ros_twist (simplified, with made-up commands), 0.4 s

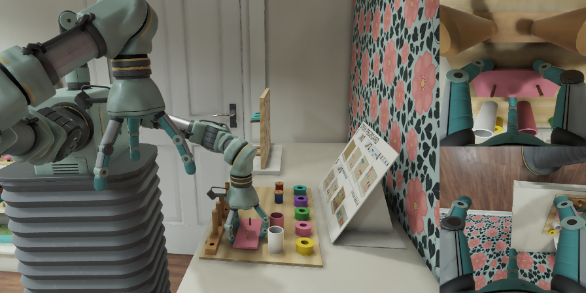R 304 -411 351, 0 0 -100, 57 82 0, 142, tips 0 -82 147, 71 41 147, -71 41 147. L 471 -58 24, 0 0 -100, -37 93 0, 82, tips 0 48 146, 41 -22 147, -46 -27 147. Base. Camera 470 -952 530, -6 96 -26, 100 5 -5

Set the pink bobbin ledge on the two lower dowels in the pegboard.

right_twist: {linear: {x: 0.000, y: 0.000, z: 0.000}, angular: {x: 0.00, y: 0.00, z: 0.00}}
right_gripper: {position: 0.142}
right_thumb: {thumb_x: 0.000, thumb_y: 0.000, thumb_z: 0.000}
right_index: {index_x: 0.000, index_y: 0.000, index_z: 0.000}
right_middle: {middle_x: 0.000, middle_y: 0.000, middle_z: 0.000}
left_twist: {linear: {x: -0.001, y: 0.007, z: 0.037}, angular: {x: 0.00, y: 0.00, z: 0.00}}
left_gripper: {position: 0.056}
left_thumb: {thumb_x: 0.000, thumb_y: -0.025, thumb_z: -0.005}
left_index: {index_x: -0.018, index_y: -0.005, index_z: -0.003}
left_middle: {middle_x: 0.021, middle_y: 0.015, middle_z: -0.008}
cmd_vel: {linear: {x: 0.000, y: 0.000}, angular: {z: 0.000}}
